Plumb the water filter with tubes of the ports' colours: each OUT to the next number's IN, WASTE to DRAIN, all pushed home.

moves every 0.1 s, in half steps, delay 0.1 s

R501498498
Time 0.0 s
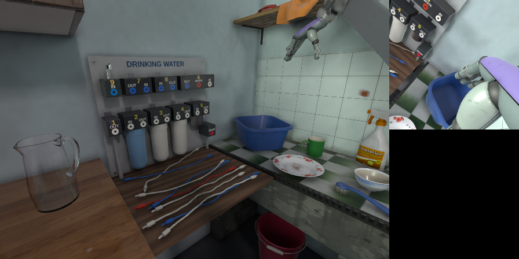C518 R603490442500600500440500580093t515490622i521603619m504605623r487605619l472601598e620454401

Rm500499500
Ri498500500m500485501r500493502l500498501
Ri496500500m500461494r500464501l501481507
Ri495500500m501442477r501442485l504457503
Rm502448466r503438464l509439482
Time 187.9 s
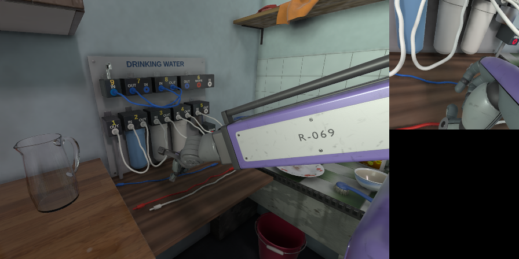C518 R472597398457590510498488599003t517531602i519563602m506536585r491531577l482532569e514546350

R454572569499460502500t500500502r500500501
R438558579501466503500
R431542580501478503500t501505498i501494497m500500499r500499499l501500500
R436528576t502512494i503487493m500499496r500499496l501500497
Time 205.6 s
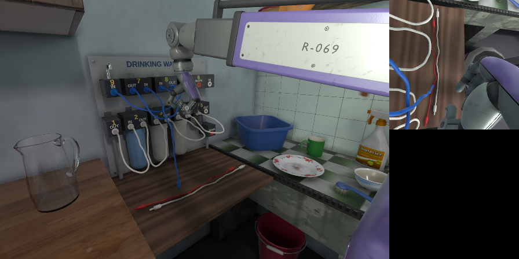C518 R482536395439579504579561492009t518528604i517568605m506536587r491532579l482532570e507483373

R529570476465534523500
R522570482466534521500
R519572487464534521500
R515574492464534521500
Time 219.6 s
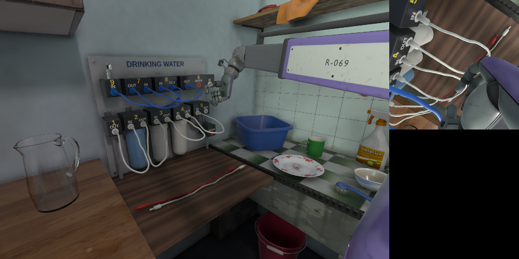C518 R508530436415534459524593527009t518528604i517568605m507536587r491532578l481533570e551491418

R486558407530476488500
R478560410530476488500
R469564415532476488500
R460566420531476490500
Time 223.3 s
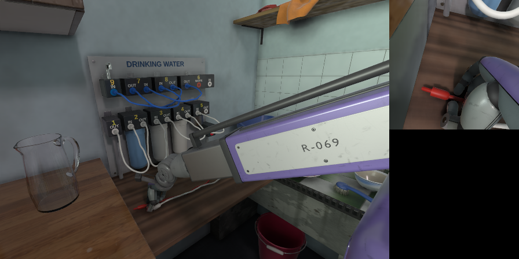C518 R450616383469593479472512595000t518533604i519561604m506536587r491532578l482532570e494557354

Rt500505500i501496500
hold
Rt500504499i501495499
Ri500495499
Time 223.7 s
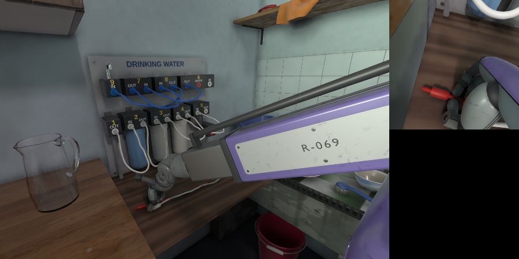C518 R450616383469593479472512595000t518537604i520557604m506536587r491532578l482532570e494557354

Rt499502500
Rt500503500i501495498
Rt500504500i501495498
Rt500503497i501495496
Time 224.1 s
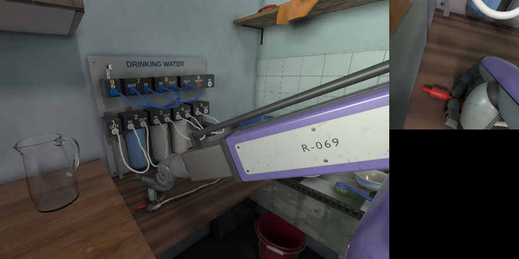C518 R450616383469593479472512595000t518538605i520555604m506536587r491532578l482532570e494557354

Rt501511492i503488491m500499497r500499496l501500497
Rt502516489i504485487m500498496l502499496
Rt501512493i503489492m500498496r500499496
Rm500498496r500499496l502500496
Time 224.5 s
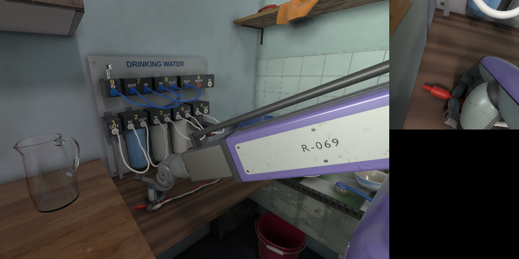C518 R450616383469593479472512595000t518539604i519555603m506534584r491531575l483531567e495557354

Rm501498496r500499496l502500496
R503492499499502502500m501499496r500499496
R509482500497504501500m500499496r500499496l501499496
R520470500493510501500m500499496r500499496l500499496
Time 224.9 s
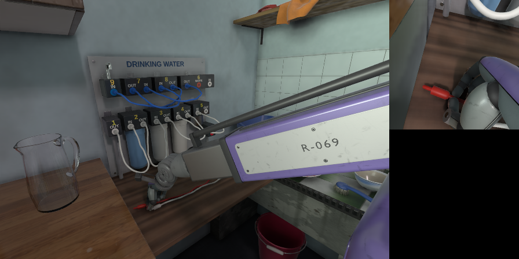C518 R450615383468592479473513596000t518539604i519555604m507533579r491530571l484531562e495555354

R531460499488520503500m500499496r500499496
R539456501483524503500i503488491m500499496r500499496l500500498
R541458502482524505500t501513492i503487491m500499496r500500496l500501498
R532470502486518502500i503487490m500500497r500500496
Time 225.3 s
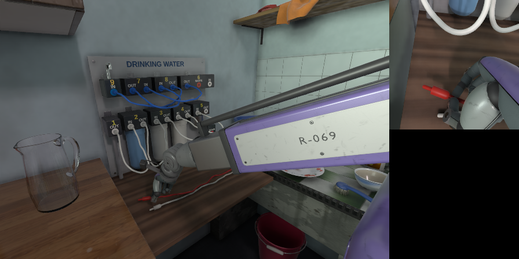C518 R457607383462589474488523597000t518539604i519555604m507531574r492528567l483530558e501547354

R517484501493510501500t501514491m500500497r500500496
Ri503486489m500501498
Rm500501498r500500497
Rt501515490m500501498
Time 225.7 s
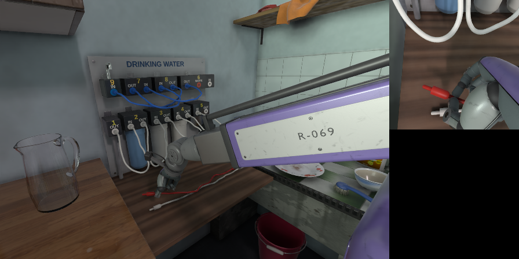C518 R459605383461588473492526596000t518539604i520555604m507532571r492528565l483531556e502546354

R503498499i503485488
Rt501516489
Ri503484487
R504498502t502517489i504484487
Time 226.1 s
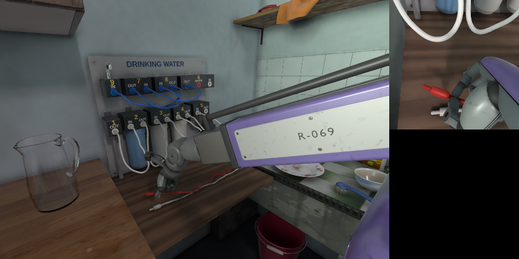C518 R459605383461588473492526596000t518539604i520555604m507533570r492528564l483531556e502546354

Rt502517488
R502498501t502518488i504483486
Rt502518487
Ri504482485
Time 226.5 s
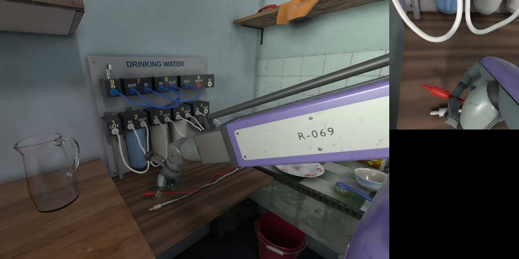C518 R459605383461588473492526596000t518539604i519555604m507533570r492528564l483531556e502546354

R502498501t502519487
R504496502500502500500t502519486
R513488501495510502500t502520486i504482484
R525478503489518504500t502520485i504481483
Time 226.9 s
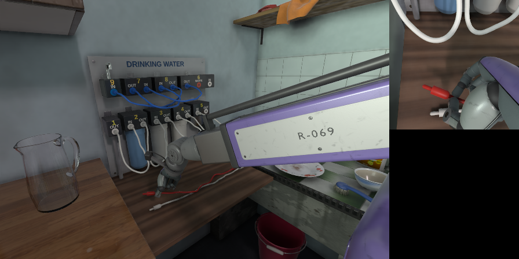C518 R460604383460588473494527596000t518539604i520555604m507533570r492528564l483531556e503545354

R540464510484528506500
R550452515479534508500i505481483
R561442520476538509500t503521484i505480482
R564438524473540510500t503522483i505479481
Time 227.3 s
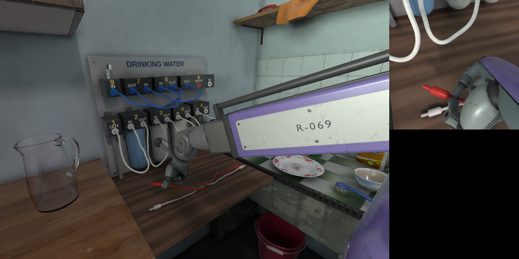C518 R469595386449581472514540590000t518539604i519555603m507533570r492528564l483531556e511536357

R564434528472540509500t503523482i506479480
R564434532472538509500
R564432537471536511500
R562432542470536512500
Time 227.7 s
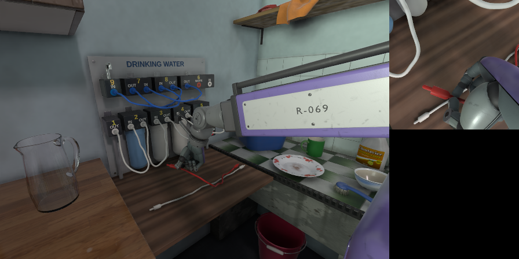C518 R482581392436571472534559573000t518539604i519555604m507533570r492528564l483531556e522525364

R559430548470534512500
R558430551470530512500
R558428556469528514500
R555428561470526517500
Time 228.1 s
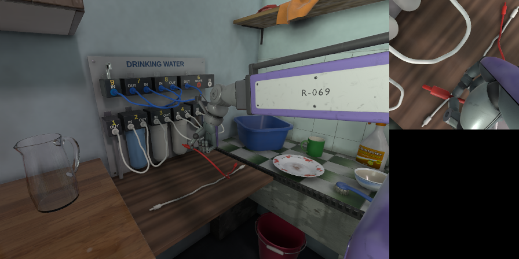C518 R493566403423559474542576549000t518539604i519555604m507533570r492528564l483531556e534514377

R553426567472524518500
R548424571473520520500
R544426576475516521500
R540428579475514519500
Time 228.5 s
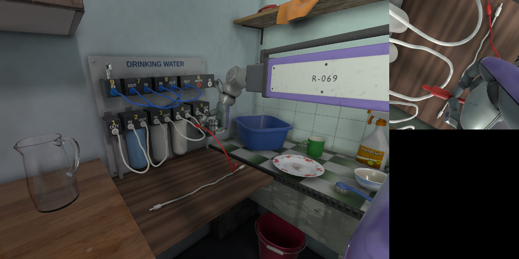C518 R503550418413542476536589527000t518539604i519555603m507533570r492528564l483531556e546504395

R536430583477512520500
R531428590481510522500
R527430592483508523500
R524430595485506522500
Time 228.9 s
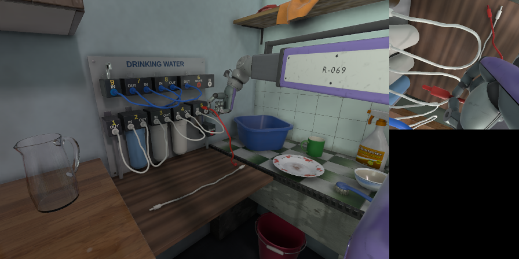C518 R509535436406526478524597510000t518539604i519555603m507533570r492528564l483531556e555496416

R516432598488504521500
R509436599491502520500
R502446594493500514500
R498454585496500509500
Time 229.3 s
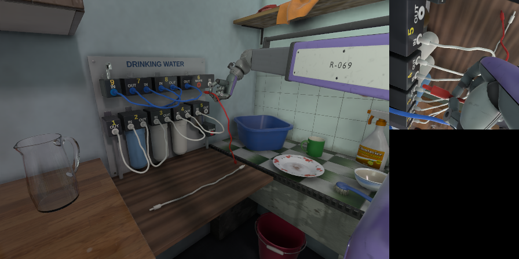C518 R511521457403512478512599503000t518539604i519555603m507533570r492528564l483531556e561490438

R492468565
R489480543501502503500
R492488523
hold
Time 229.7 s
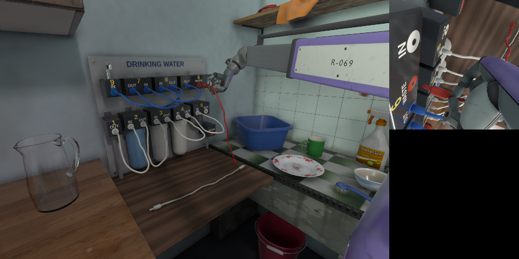C518 R509517467403510478509600502000t518539604i519555603m507533570r492528564l483531556e559486449

hold
hold
hold
hold
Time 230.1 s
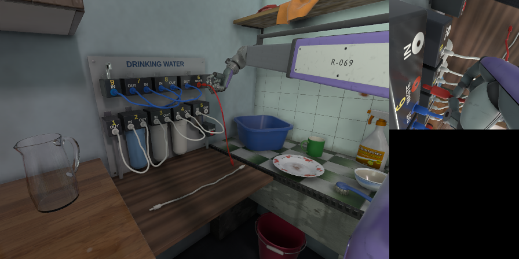C518 R509517467403510478509600502000t518539604i519555603m507533570r492528564l483531556e559486449

R502498496
hold
hold
R499498497
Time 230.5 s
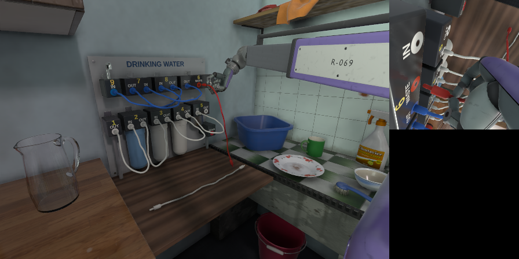C518 R509517467403510478509600502000t518539604i519555603m507533570r492528564l483531556e559486449

hold
R501498498
hold
hold
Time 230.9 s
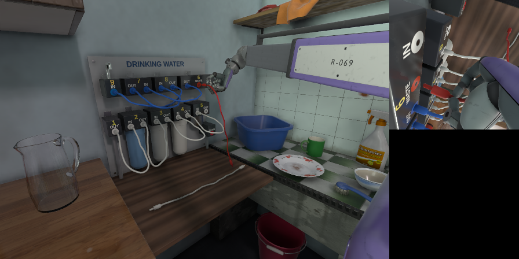C518 R509517467403510478509600502000t518539604i519555603m507533570r492528564l483531556e559486449

hold
hold
hold
hold
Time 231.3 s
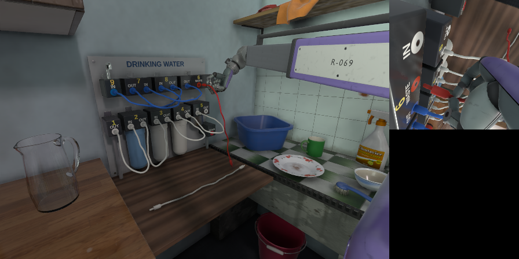C518 R509517467403510478509600502000t518539604i519555603m507533570r492528564l483531556e559486449

hold
hold
hold
hold
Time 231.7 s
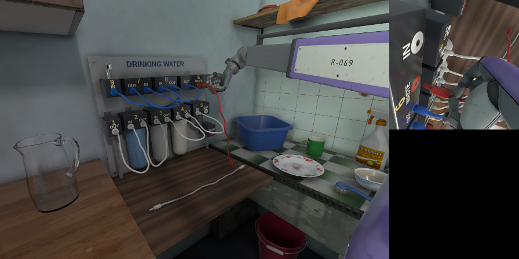C518 R509517467403510478509600502000t518539604i519555603m507533570r492528564l483531556e559486449

hold
hold
hold
hold
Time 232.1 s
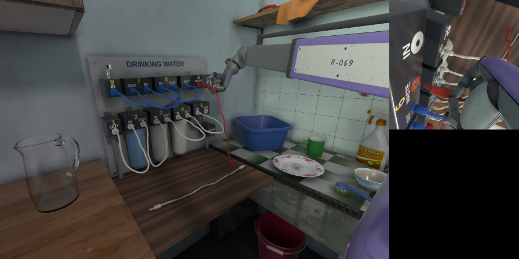C518 R509517467403510478509600502000t518539604i519555603m507533570r492528564l483531556e559486449

hold
R497498501502496496500
R494498504504494491500
R491498505507492490500
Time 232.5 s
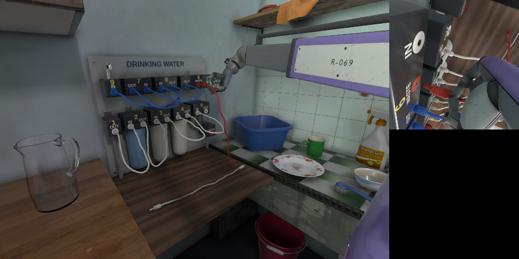C518 R508517468404513476512599504000t518539604i519555603m507533570r492528564l483531556e558485450

R492498503506492492500
R492498507
R491498509502498496500
R490498511501500498500
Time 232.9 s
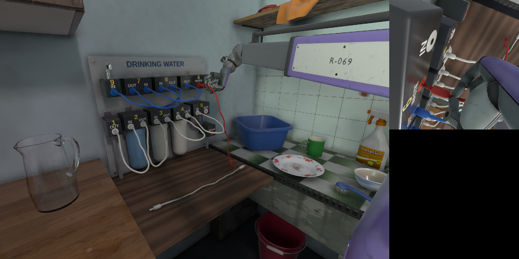C518 R507517469405517473516598507000t518539604i519555603m507533570r492528564l483531556e555484452

R490498513
R489498515
R486500516
R486500516
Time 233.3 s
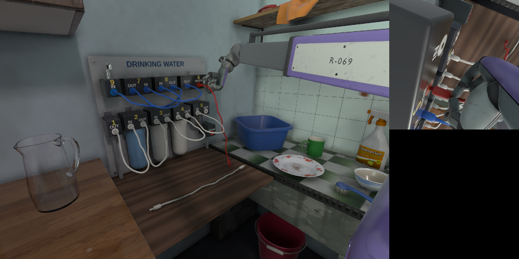C518 R505517472405518473517598507000t518539604i519555603m507533570r492528564l483531556e553484455

R487500518
R487502518
hold
hold
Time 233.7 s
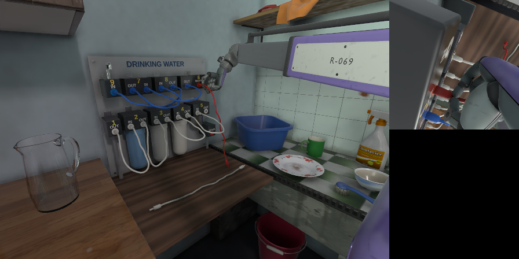C518 R504517473405518474516598507000t518540604i519554603m507533570r492528564l483531556e552484456

hold
R496502505
R499500502
R503500499
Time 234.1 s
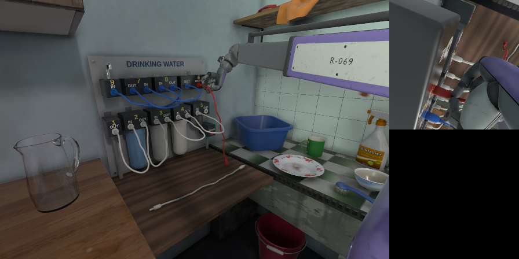C518 R504517473405518474516598507000t518540604i519554603m507533570r492528564l483531556e552484456

R504498495
hold
hold
Rt503521484i505480482
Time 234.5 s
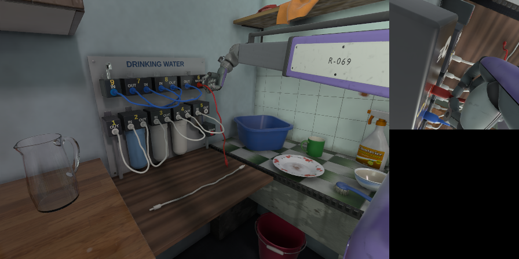C518 R504517472405518474516598507000t518540604i519554603m507533570r492528564l483531556e553484455

Rt502515489i503486488m500500503r500501502l501500503
Rt500502497i500500497m500501507r500499505l501499507
Rt500491501i498511501m499501513r500501509l500501509
Rt500489500i498513502m499503513l499501511
Rt500487501i498514503r500501505
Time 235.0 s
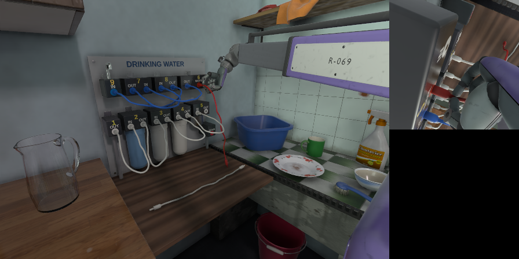C518 R504517472405518474516598507000t518536603i519560603m507533579r492529572l483531563e553484455

Rt500494500i499506501m500503505r500501503l500501506
Rt500499500i500501500r499501503l500501502
Rl500501502
Rm500500501r499501501
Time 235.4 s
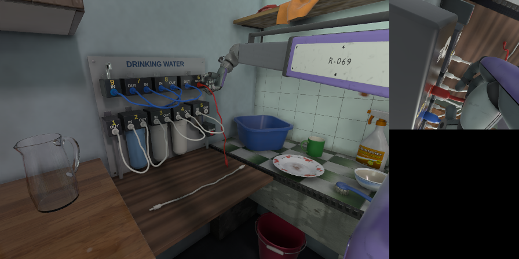C518 R505517472405518474516598507010t518528604i518568605m506536586r491531577l481532570e553484455

R504498497i500499500r500501501
R519494502
R539490503
R549480481507496494500
R550474450513490486500
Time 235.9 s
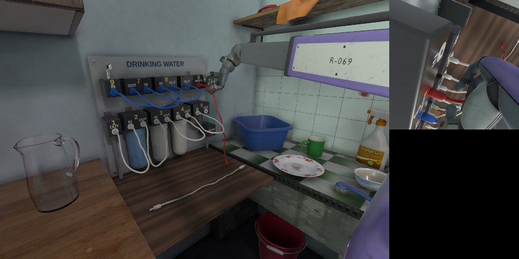C518 R510516473405518473517598507009t518528604i518568605m506536587r491531578l481532570e558482454

R536476415518486480500
R519486394522482477500
R499502385524480476500
R486514385524480476500
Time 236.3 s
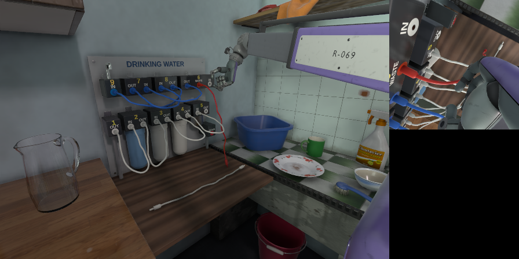C518 R516513455412535468529593523009t518528604i518568605m506536587r491531578l481532570e556474434

R473528388526480477500
R467540396528480478500
R459550403528480478500
R454558410527478480500
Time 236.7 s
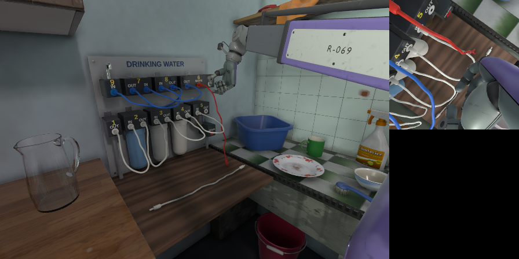C518 R511521433424555465538581545009t518528604i518568605m506536587r491531578l481532570e545478408

R451564417528478482500
R449570421529478485500
R449574425528478487500
R448580431527478489500
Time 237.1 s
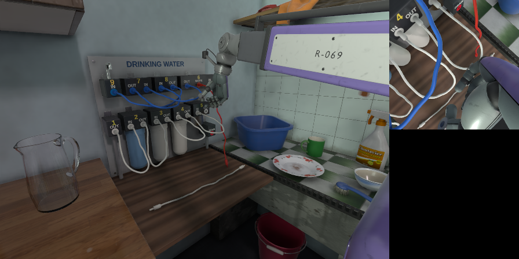C518 R501536416437571467538564566009t518528604i518568605m506536587r491531578l481532570e533489386

R447582435527478489500
R447586440528476491500
R449588445528476493500
R450590448528476493500
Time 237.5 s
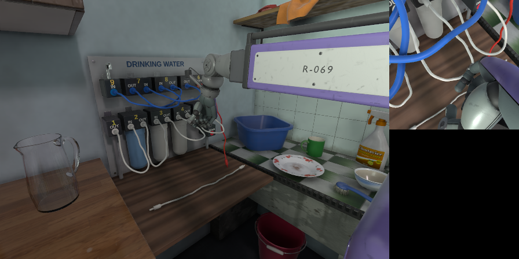C518 R489554403448581473529546584009t518528604i518568605m506536587r491531578l481532570e523504369

R450592450527474495500
R451594453526472497500
R453596458525472499500
R456598462525472499500
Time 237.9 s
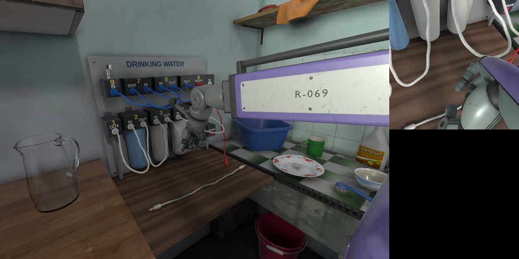C518 R479574393456588480513528595009t518528604i518568605m506536587r491531578l481532570e517522356

R459600465526470501500
R462600469523468502500
R469594472523466502500
R474584479521468503500
